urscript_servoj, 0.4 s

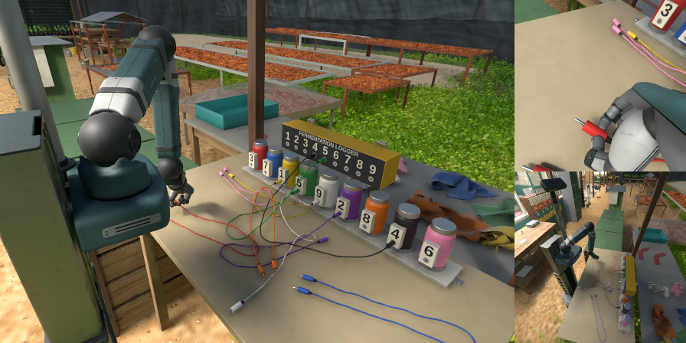R joints -53 57 133 -37 40, 261 321 887, -33 20 -92, 90 35 -25, 0, tips 17 35 105, 19 56 108, 7 44 63. Torso joints 820. Base. Camera 5 -672 1540, 46 76 -46, 85 -52 0
servoj([-0.9234, 0.9875, 2.3173, -0.6472, 0.6969])
rq_move(254)
set_thumb([0.017, 0.035, 0.105])
set_index([0.019, 0.056, 0.108])
set_middle([0.007, 0.044, 0.063])
set_torso([0.820])
set_base([0.000, 0.000, 0.0000])

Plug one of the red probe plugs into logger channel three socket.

servoj([-0.8756, 0.9455, 2.2633, -0.3409, 1.1549])
rq_move(255)
set_thumb([0.020, 0.055, 0.093])
set_index([0.023, 0.035, 0.093])
